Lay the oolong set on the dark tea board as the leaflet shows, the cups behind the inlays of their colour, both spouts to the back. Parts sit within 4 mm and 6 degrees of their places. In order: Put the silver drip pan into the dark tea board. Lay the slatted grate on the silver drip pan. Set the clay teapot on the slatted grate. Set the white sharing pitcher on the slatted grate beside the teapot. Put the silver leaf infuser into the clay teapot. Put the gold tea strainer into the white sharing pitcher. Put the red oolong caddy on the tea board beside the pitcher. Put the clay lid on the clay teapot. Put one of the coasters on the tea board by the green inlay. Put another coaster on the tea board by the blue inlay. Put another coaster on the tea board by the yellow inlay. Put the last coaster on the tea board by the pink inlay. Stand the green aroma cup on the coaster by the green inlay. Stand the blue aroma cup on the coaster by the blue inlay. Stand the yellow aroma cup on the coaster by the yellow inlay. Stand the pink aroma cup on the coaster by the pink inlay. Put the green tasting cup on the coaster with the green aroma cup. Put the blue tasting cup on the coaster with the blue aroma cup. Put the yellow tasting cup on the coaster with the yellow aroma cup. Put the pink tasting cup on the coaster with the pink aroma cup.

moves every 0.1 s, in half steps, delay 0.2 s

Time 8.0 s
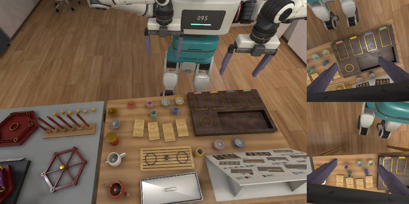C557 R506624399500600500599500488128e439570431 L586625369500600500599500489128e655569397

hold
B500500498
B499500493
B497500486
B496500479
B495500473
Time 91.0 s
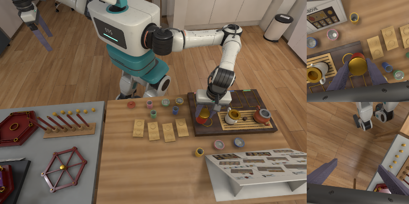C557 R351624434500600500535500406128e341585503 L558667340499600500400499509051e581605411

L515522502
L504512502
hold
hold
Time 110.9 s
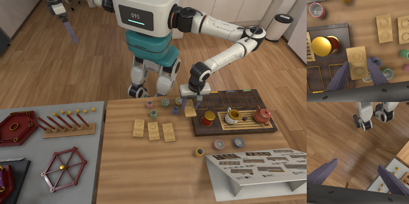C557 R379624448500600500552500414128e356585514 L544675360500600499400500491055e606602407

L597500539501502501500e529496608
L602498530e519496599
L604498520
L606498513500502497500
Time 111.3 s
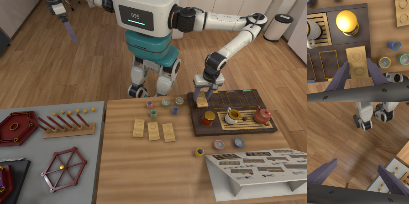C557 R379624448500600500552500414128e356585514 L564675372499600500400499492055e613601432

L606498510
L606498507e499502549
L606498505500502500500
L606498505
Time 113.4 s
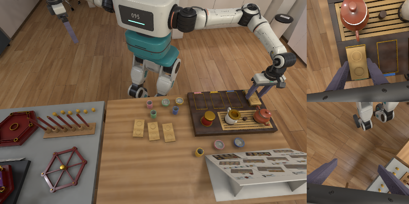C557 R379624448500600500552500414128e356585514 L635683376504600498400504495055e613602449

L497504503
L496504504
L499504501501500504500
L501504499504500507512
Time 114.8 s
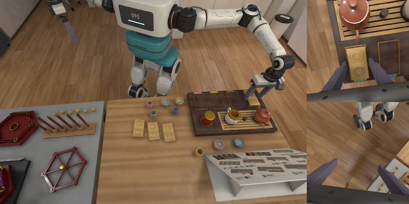C557 R379624448500600500552500414128e356585514 L635685376500600500400500495067e614603447

L469460490
L443458478e500496497
L425460470500498500500e501498489
L413464465e501496477
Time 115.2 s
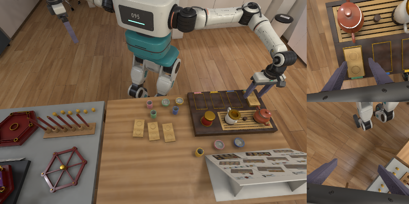C557 R379624448500600500552500414128e356585514 L628677374500600499400500495069e614601448

L409470464501498501500e502498469
L409474464501498501500
L407476465501498501500
L407480465
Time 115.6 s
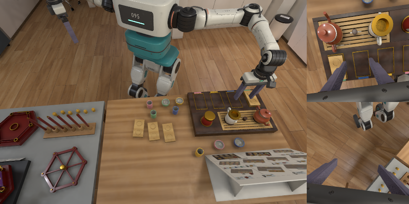C557 R379624448500600500552500414128e356585514 L611670367501600499400501494070e614600444

L406482464
L406482464500498500500e492508437
L406484464
L404490462500498503500
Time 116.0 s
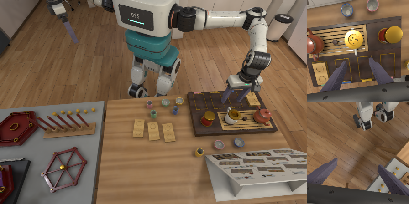C557 R379624448500600500552500414128e356585514 L587665358501600500400501492070e613600428

L404496462500498503500
L404500462500498500500
L406500464500498500500
L404500462
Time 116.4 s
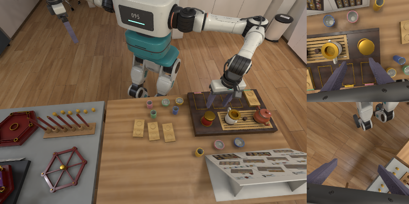C557 R379624448500600500552500414128e356585514 L566664350501600500400501491070e608601411

L404500462499498501500
L404502462
L406506464499498501500
L409514464e440504433
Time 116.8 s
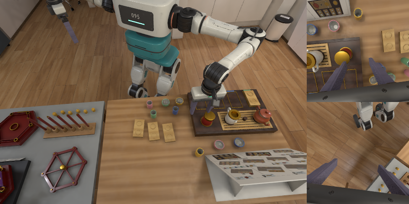C557 R379624448500600500552500414128e356585514 L544664341500600500401501489070e597603393

L417534467e440506441
L425554470499498501500e443514451
L433570474e448520460
L440574475
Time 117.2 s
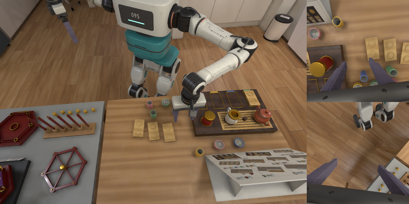C557 R379624448500600500552500414128e356585514 L525671334500600500401500488070e584605380

L450566480
L460554485
L477538489
L490524495
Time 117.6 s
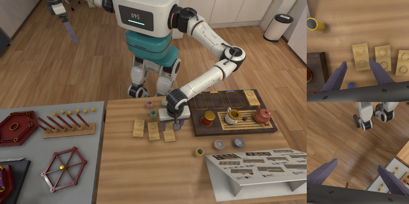C557 R379624448500600500552500414128e356585514 L513686329500600500401500488070e574610374

L496512498
L500504500500498500500
hold
hold
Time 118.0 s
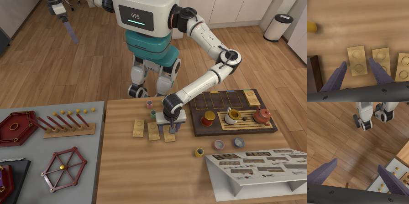C557 R379624448500600500552500414128e356585514 L512689329500600500401500487070e572612373

L500514500
L500526500
L500522500
L500512500500500500460
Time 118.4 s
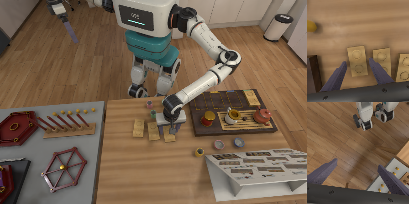C557 R379624448500600500552500414128e356585514 L512692329500600500401500487070e572613373

L500510500500500500460
L500512500500500500460
hold
L500502500499500501460
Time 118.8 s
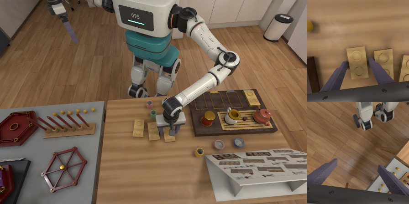C557 R379624448500600500552500414128e356585514 L512695329500600500401500487059e571614373

L500500500499500501490
L500500500500500500490
L500500500500500500490
hold
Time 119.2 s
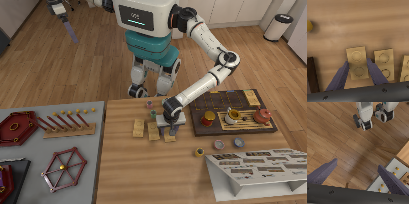C557 R379624448500600500552500414128e356585514 L512695329500600500401500487055e571614373

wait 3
L504484502
L510464505
L529440514
L548424524501502499500
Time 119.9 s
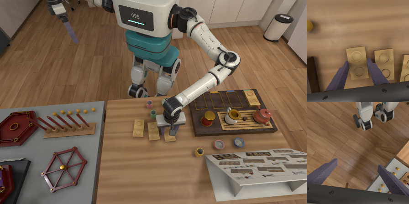C557 R379624448500600500552500414128e356585514 L513693329500600500401500487055e573612374

L558416529
L561416529501502499500
L566424532
L574436535501502499500
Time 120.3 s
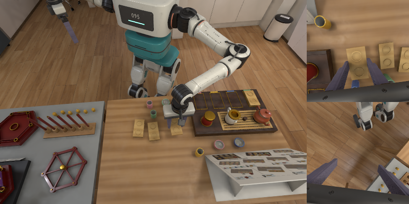C557 R379624448500600500552500414128e356585514 L523676334500600499401500488055e585606381

L584456540
L594474545503502500500
L598488547503504500500
L598496547
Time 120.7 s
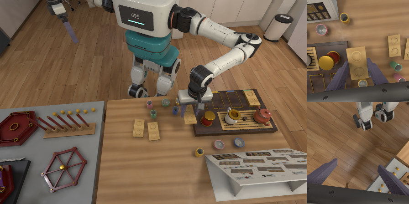C557 R379624448500600500552500414128e356585514 L541663342500600499401500489055e599603395

L596500548500502500500
L598500547500502500500e540496590
L598500547501502499500
L598500547501502499500
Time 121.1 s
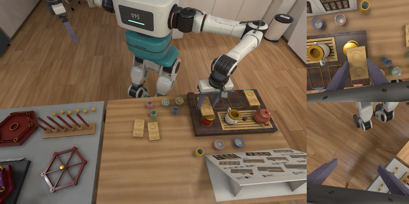C557 R379624448500600500552500414128e356585514 L563662353499600499400499491055e610601416

L599502548501502499500
L598504547501502499500e511500581
L597510545500504500500e506504578
L594520545e500500567
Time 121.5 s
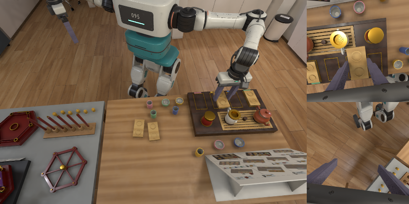C557 R379624448500600500552500414128e356585514 L585663364499600500400499493055e614600436

L585538542e498502558
L573554534501502499500
L548562521
L523560511
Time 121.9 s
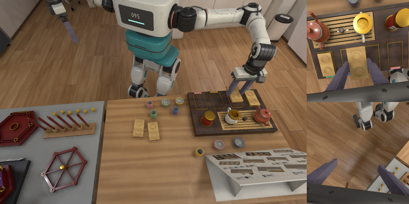C557 R379624448500600500552500414128e356585514 L605669373499600500400499495055e613601449

L508546503499500499500
L501528501e501512504
L500512500e500508500
hold
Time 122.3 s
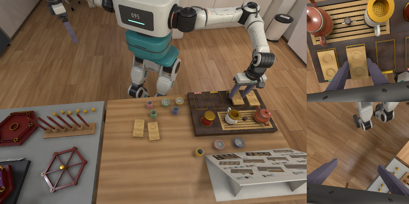C557 R379624448500600500552500414128e356585514 L610681375499600500400499496055e613602450

hold
hold
L501506499497500494500
L501512499493500490500
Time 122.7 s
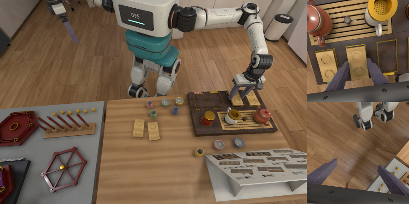C557 R379624448500600500552500414128e356585514 L610682375499600500400499496055e613602450

L500510500
L499506501
L497504503
L496502504
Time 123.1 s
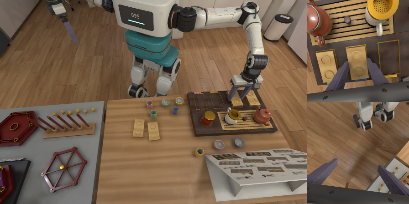C557 R379624448500600500552500414128e356585514 L610684375504600497400504496055e613602451

L499504501501500504500
L501506499504500507512
L501506499503500506500
hold
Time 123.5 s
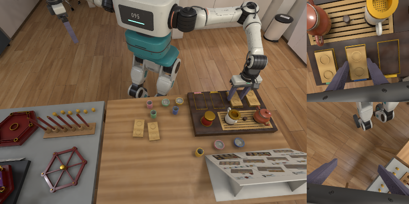C557 R379624448500600500552500414128e356585514 L610685376502600498400502495055e613602450

L501502499
hold
hold
hold
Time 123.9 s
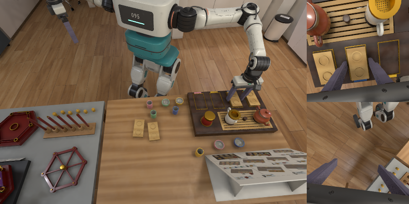C557 R379624448500600500552500414128e356585514 L610685375500600499400500495067e613602450

hold
L499484499
L493468498500500500503
L469458490e500500494
L444456480e501502477
L422464470503498500500e503498455
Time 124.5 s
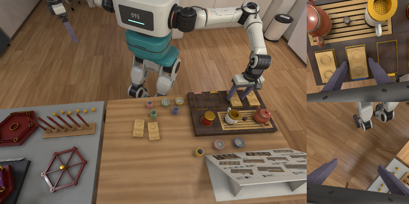C557 R379624448500600500552500414128e356585514 L608681375500600499400500495068e613602450

L410472465e503500444
L406476464500498500500
L406476464
L406478466501498501500
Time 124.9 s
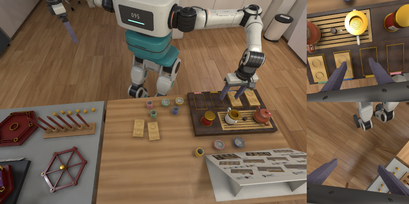C557 R379624448500600500552500414128e356585514 L591673368500600499400500494070e614601438

L406478466501498501500
L404476465
L406476464500498500500
L406482464
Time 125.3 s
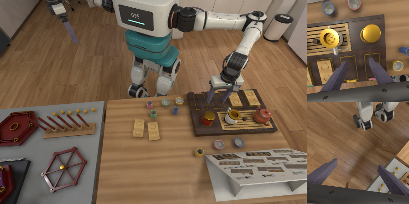C557 R379624448500600500552500414128e356585514 L569668360500600499400500493070e611601420

L404488465
L403496463500498503500
L404504462
L406518464500498500500
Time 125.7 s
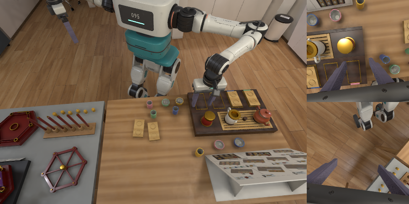C557 R379624448500600500552500414128e356585514 L548664352501600500400501492070e602602400

L407532465
L411538467499498501500e437506436
L411540467e435504443
L413542465
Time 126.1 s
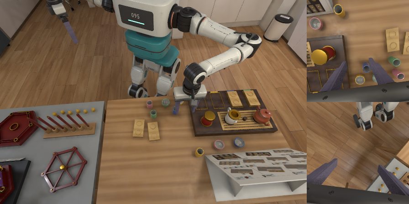C557 R379624448500600500552500414128e356585514 L527669344501600501401501490070e588604383

L413542465499498501500
L411542467
L415542468
L429540472
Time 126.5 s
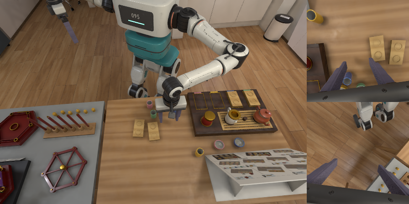C557 R379624448500600500552500414128e356585514 L507678337500600500401500488070e570607371

L446536479499498501500
L470530487
L488522492
L497512497
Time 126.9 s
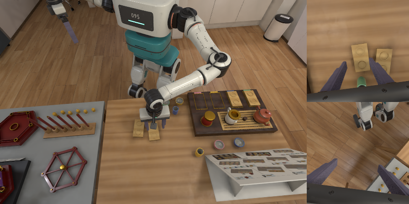C557 R379624448500600500552500414128e356585514 L492687332500600501401500487070e557611367

hold
hold
hold
L500514500
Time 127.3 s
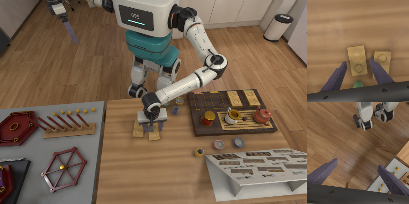C557 R379624448500600500552500414128e356585514 L492689331500600500401500487070e557612367

L500526500500502500500
L500524500
L500514500500500500460
L500510500500500500460
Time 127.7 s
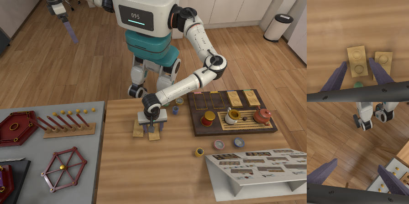C557 R379624448500600500552500414128e356585514 L492693331500600500401500488070e556613367

L500510500500500500460
L500506500500500500460
L500506500500500500490
L500506500500500500490
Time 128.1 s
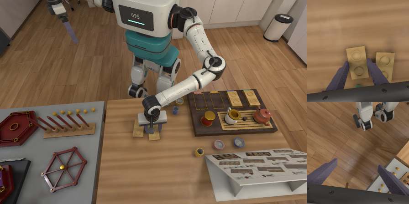C557 R379624448500600500552500414128e356585514 L492694331500600500401500488055e556614367

L500506500500500500490
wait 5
L500488500
L500468500
L503440500
L510426505
L535432515
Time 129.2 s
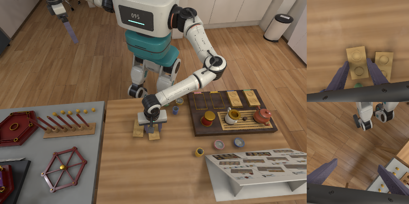C557 R379624448500600500552500414128e356585514 L492690331500600500401500488055e557611367

L561450529
L580462539500502500500
L590466543501504499500
L592468543
